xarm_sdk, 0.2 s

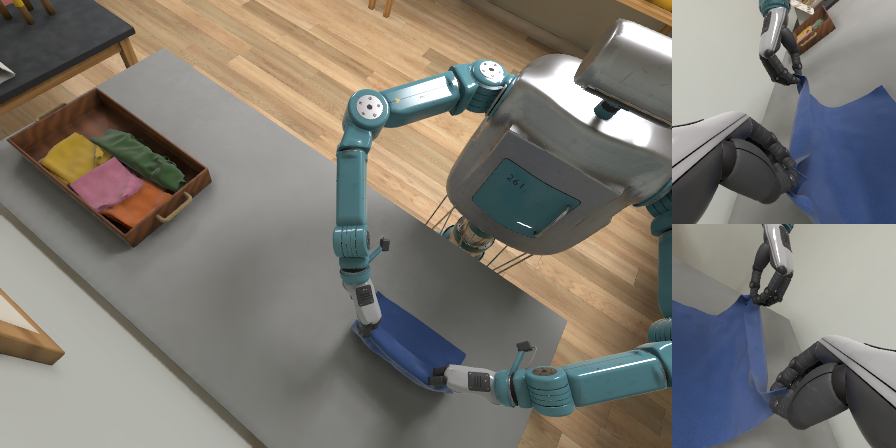R 607 -153 949, 7 10 -99, 60 79 13, 0, tips 15 42 122, 21 55 124, 4 54 123. L 605 63 945, 5 -11 -99, -48 87 -12, 0, tips 16 -43 122, 20 -57 124, 4 -58 124. Base. Camera 870 -165 1792, -45 -19 -87, -58 80 12
right.set_servo_cartesian([607.4, -153.1, 948.9, 172.7, -0.3, 143.0])
right.set_gripper_position(0)
right.move_thumb(14.7, 41.7, 121.8)
right.move_index(21.5, 55.2, 124.4)
right.move_middle(3.9, 54.0, 123.0)
left.set_servo_cartesian([605.1, 63.4, 944.5, -173.0, -0.3, -151.2])
left.set_gripper_position(1)
left.move_thumb(15.8, -42.6, 121.9)
left.move_index(20.4, -57.2, 123.8)
left.move_middle(4.5, -58.1, 124.1)
base.move(0.0, 0.0, 0.0)

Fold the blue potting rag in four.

right.set_servo_cartesian([621.5, -153.0, 934.4, 172.3, -0.2, 143.0])
right.move_thumb(16.6, 49.4, 118.8)
right.move_index(20.2, 47.6, 121.5)
right.move_middle(3.9, 53.4, 122.7)
left.set_servo_cartesian([619.3, 63.5, 930.1, -172.4, 0.0, -151.2])
left.set_gripper_position(0)
left.move_thumb(16.7, -50.3, 118.9)
left.move_index(20.2, -51.3, 121.7)
left.move_middle(4.5, -55.8, 123.1)
base.move(0.0, -0.2, 0.0)
